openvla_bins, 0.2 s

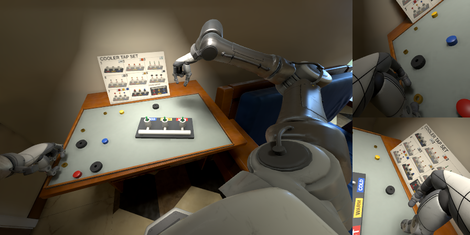R 25 -177 594, 0 72 70, -81 -41 42, 16, tips 15 28 134, 17 74 136, 7 47 80, -11 43 71. L -474 184 482, -1 68 73, 24 71 -66, 20, tips 15 -25 122, 17 -76 124, 7 -47 80, -11 -44 71. Base. Camera 508, 0 -71 -70

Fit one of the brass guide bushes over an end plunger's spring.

139 112 136 128 144 145 39 128 128 128 128 128 128 128 128 128 128 128 128 127 133 132 128 128 128 44 128 127 128 128 128 128 128 128 128 128 128 128 128 128 128
